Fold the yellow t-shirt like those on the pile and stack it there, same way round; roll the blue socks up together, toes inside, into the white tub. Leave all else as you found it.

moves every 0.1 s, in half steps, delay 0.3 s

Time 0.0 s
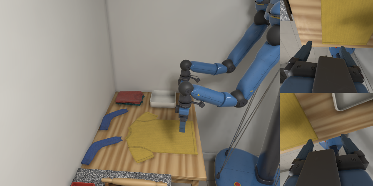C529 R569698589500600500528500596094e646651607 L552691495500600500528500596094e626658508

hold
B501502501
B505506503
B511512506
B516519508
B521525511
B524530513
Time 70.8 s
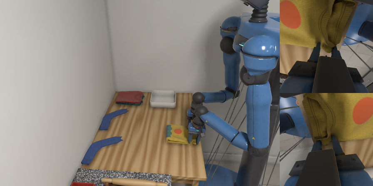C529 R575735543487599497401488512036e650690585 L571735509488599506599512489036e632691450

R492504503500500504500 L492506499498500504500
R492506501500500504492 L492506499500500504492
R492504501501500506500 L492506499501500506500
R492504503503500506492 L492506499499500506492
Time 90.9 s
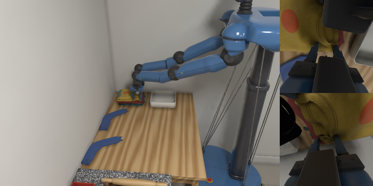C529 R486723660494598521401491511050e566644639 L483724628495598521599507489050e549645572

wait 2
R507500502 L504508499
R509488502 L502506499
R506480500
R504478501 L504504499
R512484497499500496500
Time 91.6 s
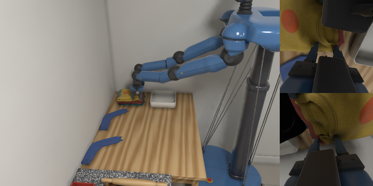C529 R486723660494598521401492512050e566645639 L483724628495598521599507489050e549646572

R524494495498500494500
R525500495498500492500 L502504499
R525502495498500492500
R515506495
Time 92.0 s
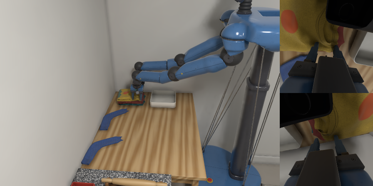C529 R488719660496598521401494512050e569650639 L483724628495598521599507489051e549646572

R506514498
R500516500
R500516500
R498516501
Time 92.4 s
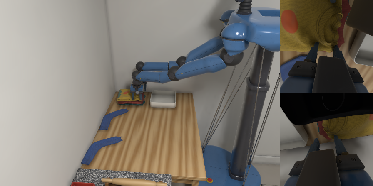C529 R493720659500598519401498512050e572654638 L483724628495598521599507489051e549646572

R500516500
R502514499
R504512501
R508512500 L500506500500500500497
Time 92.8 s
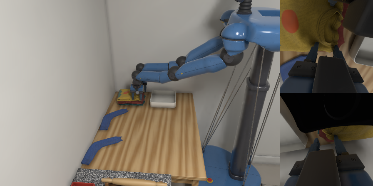C529 R493723659500598519401498512050e571653638 L483724628495598521599507489051e549646572

R515512500 L500504500500500500509
R516512499
R518514499
R518512499
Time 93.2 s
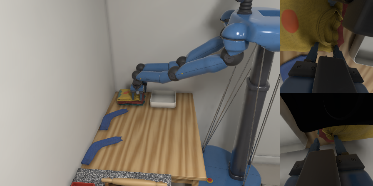C529 R493723659499598519401497512050e572654638 L483724628495598522599508489051e550646572

R520512498
R521512500
R519510501
R513510500
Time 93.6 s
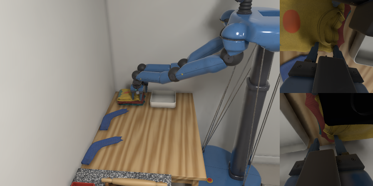C529 R495723658498598519401496512051e575659638 L483724628495598522599508489050e550647571

hold
hold
hold
hold
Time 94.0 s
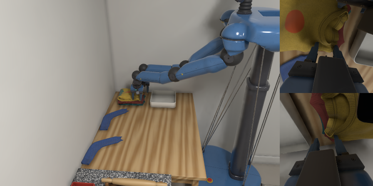C529 R498724658499598519401496511051e578662638 L483724628495598522599508489050e550647571

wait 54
R506494500 L500490500
R506478498499500498500 L501476498500500500500
R504470499501500502500 L503468495501500502500
R503466497501500504500 L504466493501500504500
R503466497501500504500 L504468493
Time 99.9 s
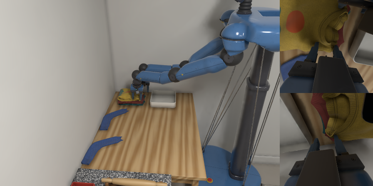C529 R498722658499598519401497512050e578662637 L483722628495598521599507489050e550648571

R505470496500502506500 L504472493499500502500
R507474496500502506500 L503474491499498504500
R511476495500504506500 L505478488501496504500
R517476493498508509500 L507476481503492503500
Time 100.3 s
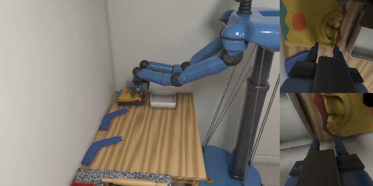C529 R499715658496598520401494512050e580664637 L484715627493597522599510489050e554655569

R524476491497512509500 L509476474501488504500
R530476489497514511500 L510478472501486502500
R534478488495518512500 L510478470501482502500
R538482487493520512500 L510480464501478504500
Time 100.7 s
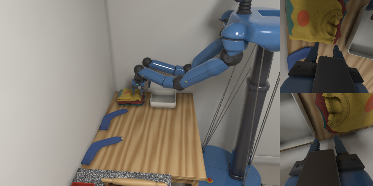C529 R502710656491598519402488517050e584669636 L485710623489597522599513494050e557660566

R542482486494522514500 L513482459503478503500
R545482484494524514500 L514482456503476503500
R545484484494524514500 L513484459501474504500
R528492490497516509500 L509492474501484502500
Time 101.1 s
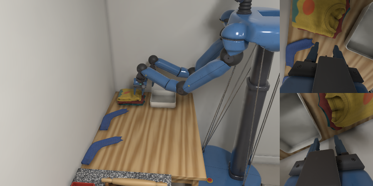C529 R510705653484597517407479531050e592676635 L487705616483596521598515508050e561667561

hold
hold
hold
hold
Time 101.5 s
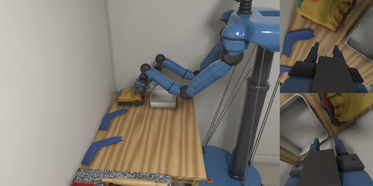C529 R517702650477596517415472544050e602682634 L490702608478596520596517523050e566673557

hold
R502496499 L502496499
hold
hold
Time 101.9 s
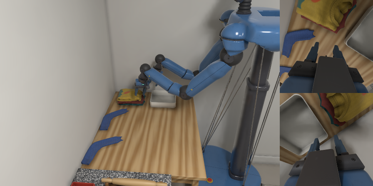C529 R517702651478596517415473544050e601682634 L489702609479596520596517522050e566673557

hold
B500502501
B499510504
B499521508
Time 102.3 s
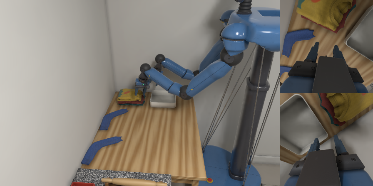C529 R517702651478596517415473544050e601681634 L490702609479596520596517522050e566673557

R500498494 B498533512
B497542515
B497549518
B497554521
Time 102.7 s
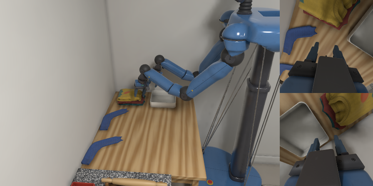C529 R515702644477596515414473543050e600681629 L488702601478596519596517524050e565673552

B496556522
B495556521
B496555520
B496551520
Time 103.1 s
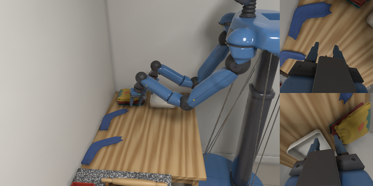C529 R505702612477596515411473537050e592682605 L481702568477596518594517530050e562673526

B497545518
B497538515
B498529511
B499518507
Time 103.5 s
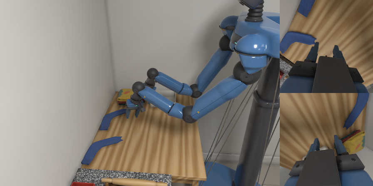C529 R499702579476596514409473532050e585681577 L477702533476596517592517536050e560673496

B500507503
hold
hold
hold
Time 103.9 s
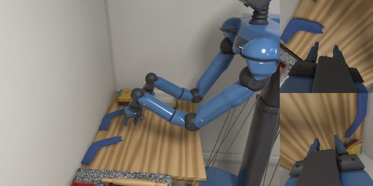C529 R496702563475596513408472529050e582682562 L476702516475596517591517538050e560673480

hold
hold
hold
hold
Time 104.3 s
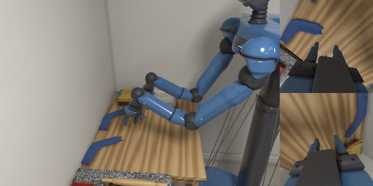C529 R496702565475596512408473529050e582682562 L476702519475596516591517538050e560673480

hold
hold
R482498498497512506497 L482498486500494504497
R461498495491526513500 L462498470503488506497
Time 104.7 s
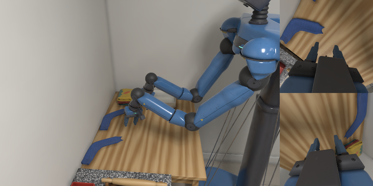C529 R496702564475596513408473529050e582682561 L476702517475596516591517538050e560673480

R453496494489530513500 L456498467505486507500
R453496495489528513500 L456498469503484508500
R455496497490528515500 L458498469503484508500
R457496497490528515500 L460494472505486507500
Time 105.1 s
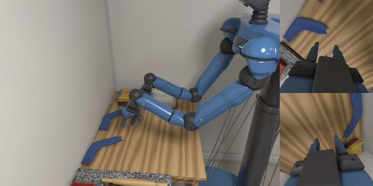C529 R491702563471595512415469542050e580681561 L470702514472595516588519544050e558672479

R457496497489526513500 L460494472505484507500
R457496495489524513500 L460496470505484507500
R457496495489524513500 L460498472505484507500
R455494495489524513500 L458496473505484507500
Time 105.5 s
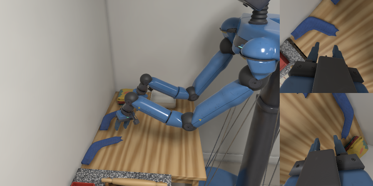C529 R480701563464593512429465561047e576678561 L461701507465592515581522554047e555670476

R457494495489524513500 L461494474507484507500
R457496495488524514500 L463496474507482507500
R457496495487522512500 L461496476507482509500
R457494497487520512500 L461494476507484509500
